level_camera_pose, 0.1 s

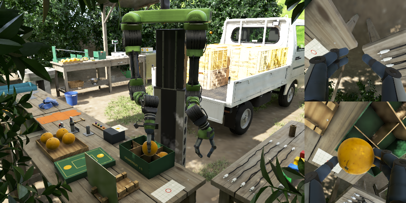R -17 602 1113, 0 100 3, 7 -3 100, 72, tips 0 -45 145, 12 44 147, -12 44 147. L 278 653 1104, -7 96 -26, 99 10 12, 29, tips 0 24 145, 12 -23 147, -12 -22 146. Base. Camera 1590, 0 30 95, 100 1 0
R496651528500600503507497600072t500500500i500500500m500500500 L570663526493596474599510512029t500500500i500500500m500500500 B500500500

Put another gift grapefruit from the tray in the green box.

R496651528500600503508497600057t500515498i500486499m500487499 L569663526493596474599510512030t500501500
